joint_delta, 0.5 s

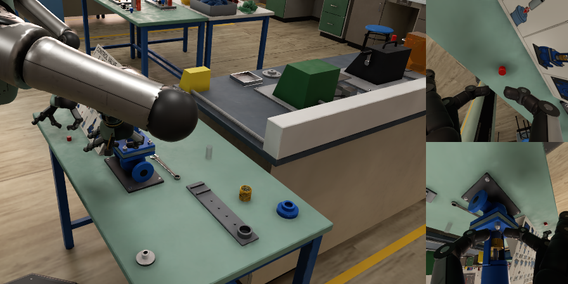R joints 71 49 -99 136 -50 -39 14, 380 -65 148, 30 40 -87, -82 58 -1, 21, tips 0 -21 129, 23 103 129, 0 19 131, -23 101 131. L joints 77 66 -115 124 -61 -14 -82, 301 290 53, -14 -9 -99, 70 -71 -4, 21, tips 0 20 129, 23 -102 129, 0 -19 130, -23 -103 129. Torso joints 789. Base. Camera -9 -1039 778, 51 70 -50, 83 -56 7

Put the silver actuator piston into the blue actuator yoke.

R502503501505496501504515t500486511i500499501m500515511r500502498 L500500500500500500500499t500500500i500500500m500499500r500500500 B500500500
